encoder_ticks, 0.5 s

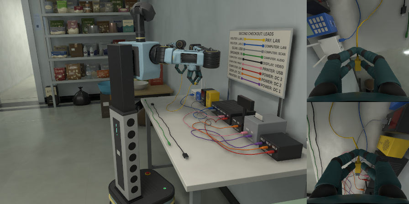R joints 81 67 -77 136 92 -93 81, 341 -197 215, 0 5 -100, 98 -22 -1, 0, tips 19 -2 130, 19 7 130, -19 13 130, -19 -12 130. L joints 79 32 -71 95 84 -103 25, 482 106 228, -3 -4 -100, -81 58 0, 0, tips 19 2 130, 19 -7 131, -19 -12 130, -19 13 130. Torso joints 770. Base. Camera -764 -1388 560, 52 80 -29, 83 -55 -3
2974,2813,1169,3597,3094,989,2972,0,19,-2,130,19,7,130,-19,13,130,-19,-12,130,2946,2410,1244,3123,3001,878,2332,0,19,2,130,19,-7,131,-19,-12,130,-19,13,130,770,0,0,2048

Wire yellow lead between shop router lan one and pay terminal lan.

2873,2693,1079,3485,2931,1080,2797,0,19,26,109,19,-34,94,-19,-29,97,-19,29,97,2904,2416,1209,3116,2965,929,2070,0,18,-28,107,19,36,92,-19,30,97,-19,-29,98,770,0,0,2048
